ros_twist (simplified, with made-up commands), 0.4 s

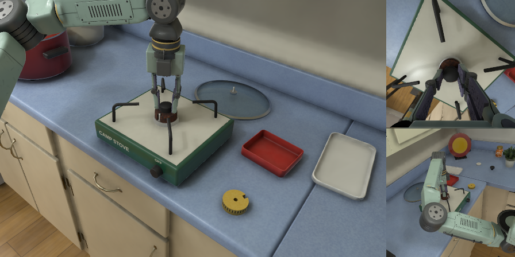R 682 -108 122, 1 0 -100, 61 -79 0, 32. Base. Camera 197 -583 575, 62 49 -62, 65 -76 6

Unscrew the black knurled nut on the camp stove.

twist: {linear: {x: 0.001, y: 0.001, z: 0.000}, angular: {x: 0.01, y: -0.01, z: 1.99}}
gripper: {position: 0.001}
cmd_vel: {linear: {x: 0.000, y: 0.000}, angular: {z: 0.000}}
